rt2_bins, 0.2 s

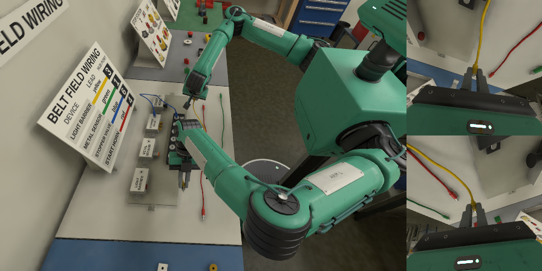R 586 -223 921, 1 -52 -86, 98 -16 11, 11. L 605 241 921, 3 51 -86, -98 -13 -12, 11. Base. Camera 577 526 1591, -5 -61 -79, -100 -2 7

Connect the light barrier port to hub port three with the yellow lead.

0 128 139 133 146 121 108 255 133 127 133 110 121 149 255 128 128 128
